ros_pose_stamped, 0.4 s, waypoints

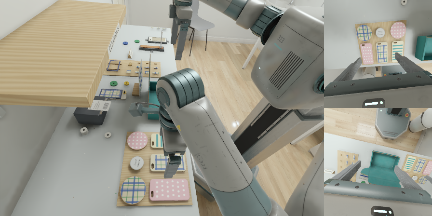R 494 -165 1091, 0 0 -100, 0 100 0, 128. L 573 247 965, 0 0 -100, 0 -100 0, 128. Base. Camera 642 449 1410, -13 -65 -75, -99 10 8
right_pose: {position: {x: 0.4940, y: -0.1648, z: 1.0910}, orientation: {x: 0.000, y: -1.000, z: 0.001, w: 0.001}}
right_gripper: {position: 0.1280}
left_pose: {position: {x: 0.5730, y: 0.2471, z: 0.9647}, orientation: {x: 1.000, y: 0.000, z: -0.001, w: 0.000}}
left_gripper: {position: 0.1280}
base: {forward: 0.0000, left: 0.0000, turn_left: 0.000}

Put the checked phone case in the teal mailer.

right_pose: {position: {x: 0.4936, y: -0.1663, z: 1.0916}, orientation: {x: 0.000, y: -1.000, z: 0.001, w: 0.001}}
left_pose: {position: {x: 0.5724, y: 0.2463, z: 0.9654}, orientation: {x: 1.000, y: 0.000, z: 0.000, w: 0.000}}
base: {forward: -0.0891, left: -0.0297, turn_left: -0.055}
